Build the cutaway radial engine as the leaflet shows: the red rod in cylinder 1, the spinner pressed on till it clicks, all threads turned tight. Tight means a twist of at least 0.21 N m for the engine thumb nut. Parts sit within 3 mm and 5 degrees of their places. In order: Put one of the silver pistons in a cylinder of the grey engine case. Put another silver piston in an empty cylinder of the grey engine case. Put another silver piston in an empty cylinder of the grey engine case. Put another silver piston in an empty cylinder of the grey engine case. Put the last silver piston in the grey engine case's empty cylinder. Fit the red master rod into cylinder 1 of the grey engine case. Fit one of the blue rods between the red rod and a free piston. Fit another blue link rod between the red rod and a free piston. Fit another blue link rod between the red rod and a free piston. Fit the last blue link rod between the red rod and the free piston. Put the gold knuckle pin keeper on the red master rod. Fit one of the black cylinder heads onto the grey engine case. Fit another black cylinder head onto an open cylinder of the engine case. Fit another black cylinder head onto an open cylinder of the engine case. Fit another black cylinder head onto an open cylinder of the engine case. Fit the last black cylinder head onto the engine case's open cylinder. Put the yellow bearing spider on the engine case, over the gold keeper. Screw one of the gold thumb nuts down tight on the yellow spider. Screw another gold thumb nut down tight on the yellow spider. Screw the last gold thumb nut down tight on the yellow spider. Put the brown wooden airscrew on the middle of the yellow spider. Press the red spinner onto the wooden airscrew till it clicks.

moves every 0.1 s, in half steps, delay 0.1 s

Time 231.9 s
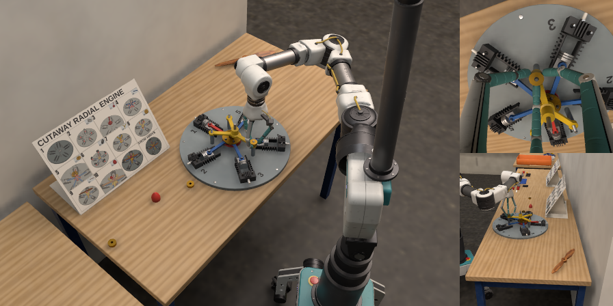C550 R521818531500600500400500494025t500482700i517510700m484510700e591756584

R502498498500562500500t500510496i486492495m513492495
R502498498500600500500t500513495i483490493m516490493
R502498498500632500500t500510497i485492495m512491495
R502496498500650500500t500511497i484492494m513490495e508494502
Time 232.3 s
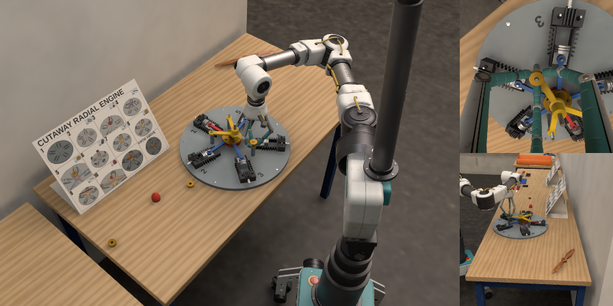C550 R521818531500600500407500538021t500484699i516509699m486510699e591756584

R502496498500656500500t500513496i481490493m515488494
R502496498500658500500m514488494
R502498498500658500500i482491493
R502498498500658500500t500512496m513488494
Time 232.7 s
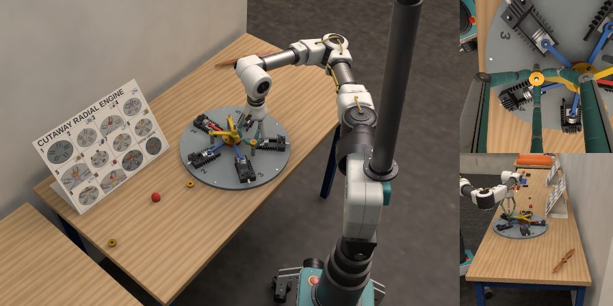C550 R521818531500600500468500595021t500483699i516509699m486510699e591756584

R502498498500658500500
R502496498500658500500
R502496498500658500500
R502496498500658500500t500514495i481491493m515488493
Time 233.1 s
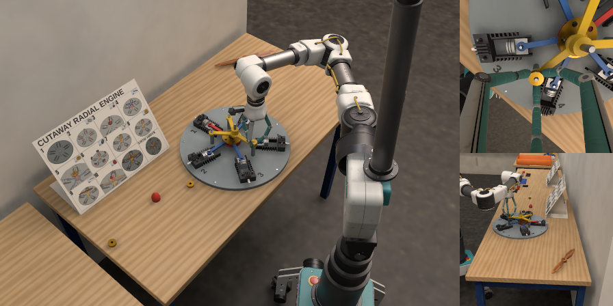C550 R521819531500600500552500586021t500483699i515508699m486509699e591756584

R502498498500658500500t500515495m516488493e506494500
R502498498500658500500i481490493
R502496498500658500500t500516495m517487493
R502496498500658500500
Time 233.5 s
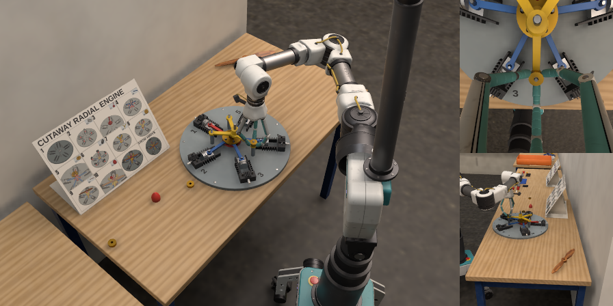C550 R521819531500600500599500516021t500483699i515509699m486509699e591756584

R502496498500658500500
R502496498500658500500
R502496498500658500500i479491492m516484492
R502496498500658500500t500518494i475492491m516481491
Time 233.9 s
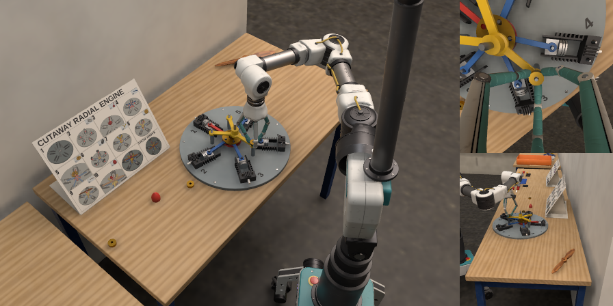C550 R521819531500600499576500435021t500483699i517505699m489512699e591756584

R504496500500632500500i472494490m515477491
R504496500502588500500t500519493i470495489m513475490
Ri471499490m512472490
R498496496t500517494i477504493m510470491
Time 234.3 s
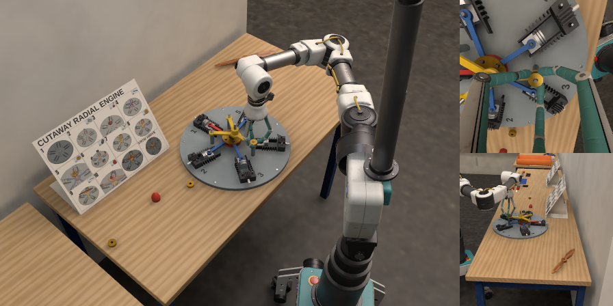C550 R522819531500600500528500404019t500484698i514500698m490516698e591756584

Rt501515495i479506494m509470491
Rt501515495i478508494
Rt501516495i476508494
R500496496500506500500t501519493i471506491m518469487
